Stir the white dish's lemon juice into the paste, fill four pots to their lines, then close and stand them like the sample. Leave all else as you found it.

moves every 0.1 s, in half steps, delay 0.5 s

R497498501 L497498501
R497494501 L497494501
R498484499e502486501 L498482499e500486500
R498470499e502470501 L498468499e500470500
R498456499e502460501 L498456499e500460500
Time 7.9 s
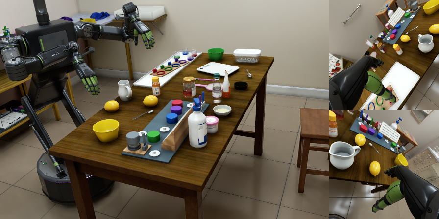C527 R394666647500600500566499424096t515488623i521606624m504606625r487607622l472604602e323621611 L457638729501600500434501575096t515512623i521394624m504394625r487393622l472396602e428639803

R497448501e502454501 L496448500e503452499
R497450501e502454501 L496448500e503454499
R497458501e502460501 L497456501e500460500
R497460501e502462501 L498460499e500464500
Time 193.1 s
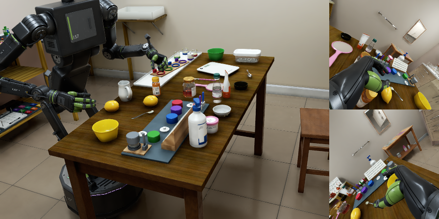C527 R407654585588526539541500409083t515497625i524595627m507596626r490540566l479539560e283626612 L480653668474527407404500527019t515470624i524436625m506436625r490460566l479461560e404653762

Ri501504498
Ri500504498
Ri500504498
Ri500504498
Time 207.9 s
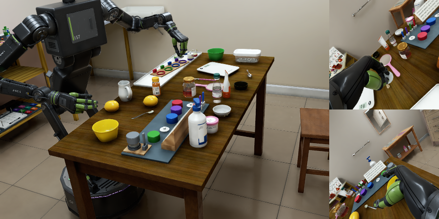C527 R409653582588526539541500409084t515497625i524595627m507596626r490540566l479539560e286626607 L512650715501600491424507565000t515463624i525444626m506452623r490457556l478458551e442621786

Ri501504498 L501510623502486501500
Ri501505498 L496516623502488501500
Ri501505498 L494522619502490501500
Ri500505498 L490526617500488500500
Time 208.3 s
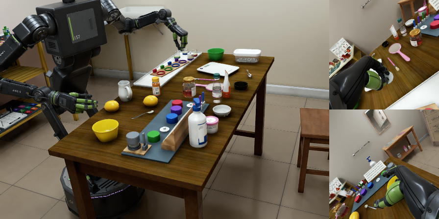C527 R409653582588526539541500409083t515497625i523595627m507596626r490540566l479539560e286626607 L513650743502600491417507556000t515463624i525444626m506452623r490457556l478458551e428623788

Ri500504498 L487528618501488498500
Ri500504498 L487528618503488499500
Ri500504498 L488528620502488501500
Ri500504498 L489528619502490501500
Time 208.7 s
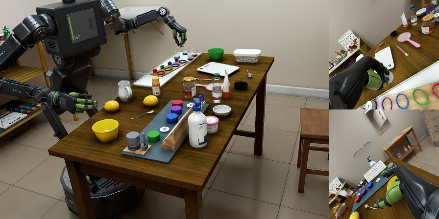C527 R409653582588526539541500409083t515497625i524595627m507596626r490540566l479539560e286626607 L513652770503600492413506548000t515463624i525444626m506452623r490457556l478458551e420624789

Ri501504498 L489530611502490501500
Ri501504498 L490532601503490499500
Ri501504498 L492534581503492499500
Ri500504498 L495538557502494501500t503489496i497510496
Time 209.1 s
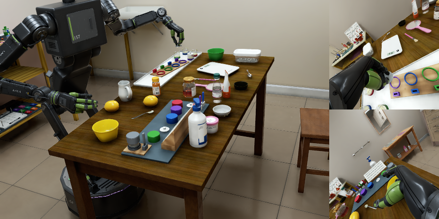C527 R409653582588526539541500409084t515497625i523595627m507596626r490540566l479539560e286626607 L511659796504600492409506540000t515463624i525444626m506452623r490457556l478458551e418624789

Ri500504498 L498534531
Ri500505498 L500526512
Ri500505498 L500516500
Ri501505498 L499506497
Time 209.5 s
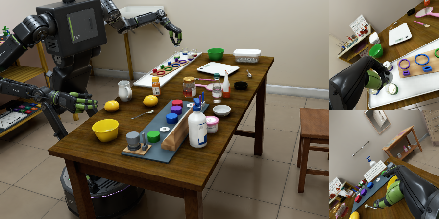C527 R409653583588526539541500409083t515497625i524595627m507596626r490540566l479539560e286626607 L508665817504600492406506534000t515463624i525444626m506452623r490457556l478458551e424621790

Ri501504498
Ri501504498 L501498498
Ri500504498
Ri500504498
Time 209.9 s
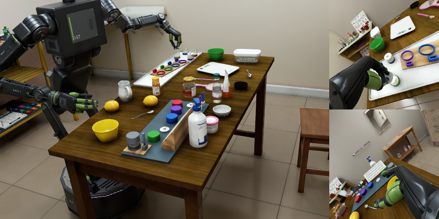C527 R409653582588526539541500409083t515497625i523595627m507596626r490540566l479539560e286626607 L508673826504600492405506532000t515463624i524444626m506452623r490457556l478458551e430620790

Ri500504498
Ri500504498
Ri500504498 L500496496
Ri500504498 L501496494
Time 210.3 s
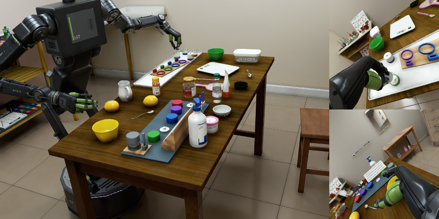C527 R409653582588526539541500409084t515497625i524595627m507596626r490540566l479539560e286626607 L507674826504600493405506532000t515463624i524444626m506452623r490457556l478458551e430621790

Ri501504498 L501498494
Ri501505498 L500498496
Ri501505498
Ri500505498
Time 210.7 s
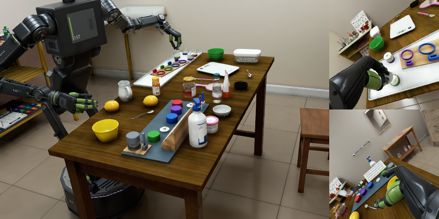C527 R409653582588526539541500409083t515497625i523595627m507596626r490540566l479539560e286626607 L508674826504600493405506532000t515463624i524444626m506452623r490457556l478458551e430620790

Ri500504498
Ri500504498 Le492488507
Ri500504498 Le488476514
Ri501504498 Le488470516
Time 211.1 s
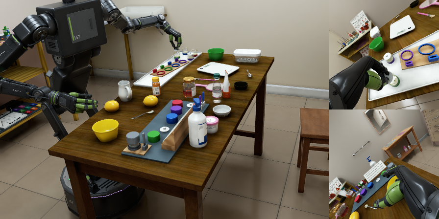C527 R409653582588526539541500409083t515497625i524595627m507596626r490540566l479539560e286626607 L508674825504600493405506532000t515463624i524444626m506452623r490457556l478458551e430621789

Ri501504498 Le492470514
Ri501504498
Ri500504498
Ri500504498
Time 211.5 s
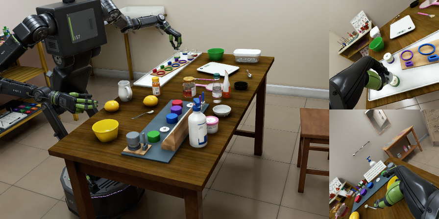C527 R409653582588526539541500409084t515497625i523595627m507596626r490540566l479539560e286626607 L508674825504600493405506532000t515463624i524444626m506452623r490457556l478458551e429620790

Ri500504498
Ri500505498
Ri500505498
Ri501505498
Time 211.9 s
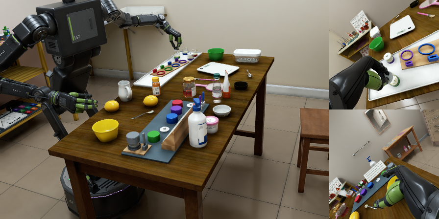C527 R409653583588526539541500409083t515497625i524595627m507596626r490540566l479539560e286626607 L508674825504600493405506532000t515463624i524444626m506452623r490457556l478458551e428614793

Ri501504498
Ri501504498
Ri500504498
Ri500504498
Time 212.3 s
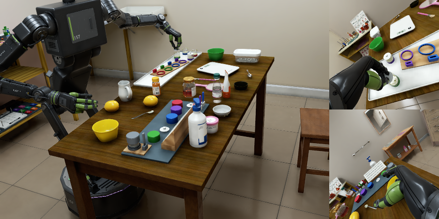C527 R409653582588526539541500409083t515497625i523595627m507596626r490540566l479539560e286626607 L508674825504600493405506532000t515463624i524444626m506452623r490457556l478458551e428615793

Ri500504498 Lt502490497
Ri500504498
Ri500504498 L499500497
Ri501504498 L498504496
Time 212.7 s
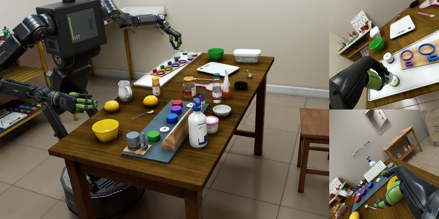C527 R409653582588526539541500409084t515497625i524595627m507596626r490540566l479539560e286626607 L508674825504600493405506532000t515463624i524444626m506452623r490457556l478458551e428615793

Ri501504498 L498508496
Ri501505498 L498508496
Ri500505498 L501508498
Ri500505498 L503508499
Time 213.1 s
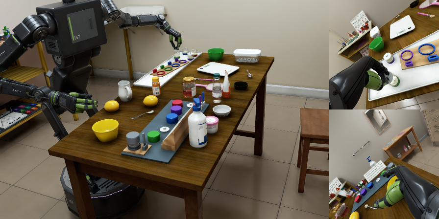C527 R409653582588526539541500409083t515497625i523595627m507596626r490540566l479539560e286626607 L508674825504600493405506532000t515463624i524444626m506452623r490457556l478458551e428615793

Ri500504498 L505506499
Ri500504498 L504508498
Ri500504498 L501508498
Ri501504498 L499508497
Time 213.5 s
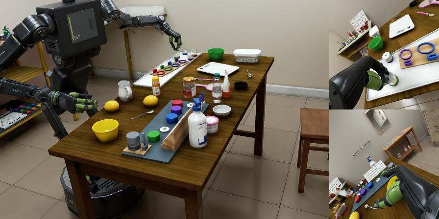C527 R409653582588526539541500409083t515497625i524595627m507596626r490540566l479539560e286626607 L507675825504600493406506532000t515463624i524444626m506452623r490457556l478458551e427616792

Ri501504498 L499510497
Ri501504498 L499514497
Ri500504498 L501498498
Ri500504498 L500496500
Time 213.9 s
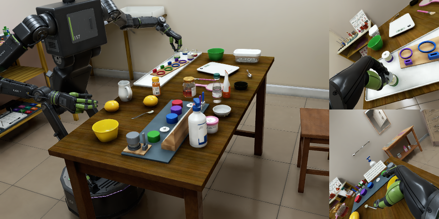C527 R409653582588526539541500409083t515497625i523595627m507596626r490540566l479539560e286626607 L508678825504600493405506532000t515463624i524444626m506452623r490457556l478458551e429616792

Ri500504498
Ri500505498
Ri500505498
Ri501505498
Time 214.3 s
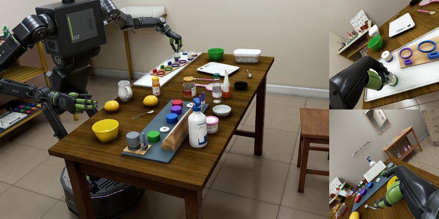C527 R409653582588526539541500409083t515497625i524595627m507596626r490540566l479539560e286626607 L508678825504600493405506532000t515463624i524444626m506452623r490457556l478458551e430617791

Ri501504498
Ri501504498
Ri500504498
Ri500504498
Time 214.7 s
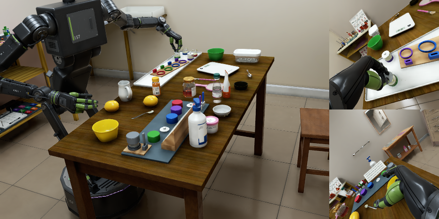C527 R409653583588526539541500409083t515497625i523595627m507596626r490540566l479539560e286626607 L508678825504600493405506532000t515463624i524444626m506453623r490457556l478458551e430617792

Ri500504498
Ri500504498
Ri500504498 Lm500501500
Ri501504498
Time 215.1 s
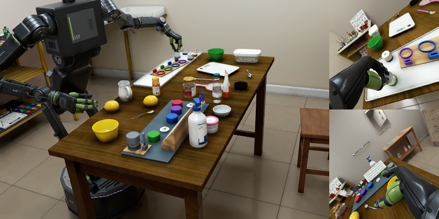C527 R409653582588526539541500409083t515497625i524595627m507596626r490540566l479539560e286626607 L508678825504600493405506532000t515463624i524444626m506453623r490457556l478458551e430617792

Ri501505498
Ri501505498
Ri500505498
Ri500504498
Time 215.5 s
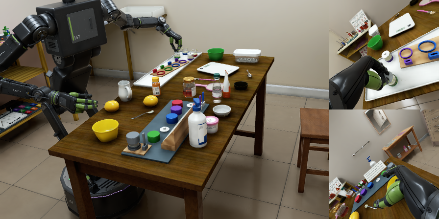C527 R409653582588526539541500409083t515497625i523595627m507596626r490540566l479539560e286626607 L508678825504600493405506532000t515463624i524444626m506453623r490457556l478458551e430617792

Ri500504498 Lt502492497i498508497
Ri500504498 L499496497t501497499i499503499m500501500
Ri500504498 L499492497t500501500i500499500m500499500
Ri501504498 Lt500503500i500497500m500496500
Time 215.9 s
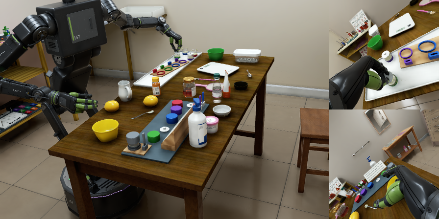C527 R409653582588526539541500409084t515497625i524595627m507596626r490540566l479539560e286626607 L508678825504600493405506532000t515463624i524444626m506453623r490457556l478458551e430617792

Ri501504498 Lt500505500i500496500m500494500
Ri501504498 Lt500507500i500492499m500484501r500501502l500501501
Ri500504498 Lt500504500i499493498m500483502r500502506l501502505
Ri500504498 Lm501484502r500502504l500501504
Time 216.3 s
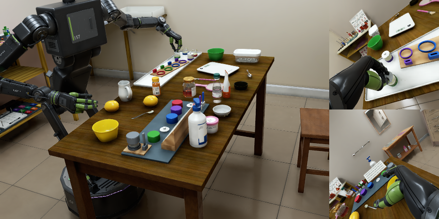C527 R409653582588526539541500409084t515497625i523595627m507596626r490540566l479539560e286626607 L508678825504600493405506532000t515463624i524444626m506453623r490457556l478458551e430617792

Ri500505498 Lm501490502r500503504l500501503
Ri500505498 Li500502501m501500501r500502504l500500502
Ri500505498 Li500503501m500505500
Ri501504498 Lt500500501l501500502
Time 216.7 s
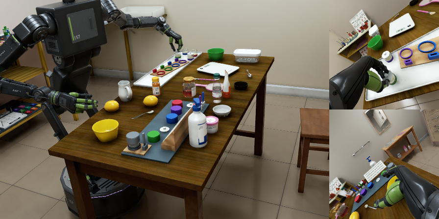C527 R409653582588526539541500409083t515497625i524595627m507596626r490540566l479539560e286626607 L508678825504600493405506532016t515470624i525436626m506442623r490458557l478459552e429616792

Ri501504498 Lr500499502
Ri501504498 Lm500501500l500500502
Ri500504498
Ri500504498
